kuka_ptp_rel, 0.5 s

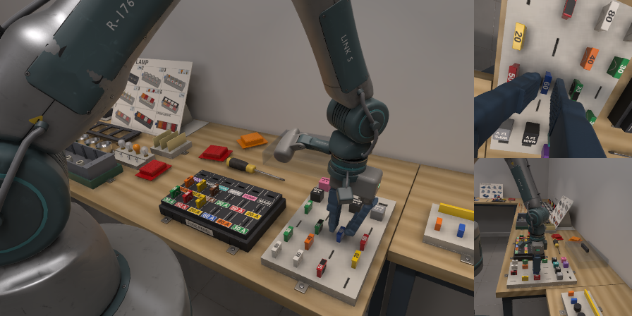R joints 49 44 112 8 27 -35, 365 -362 35, 2 7 -100, 37 93 7, 18. Torso joints 287. Base. Camera -175 -318 504, 84 24 -49, 23 -97 -9

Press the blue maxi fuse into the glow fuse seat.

PTP_REL {A1 0.61, A2 2.39, A3 -0.57, A4 1.52, A5 -1.84, A6 -2.12}
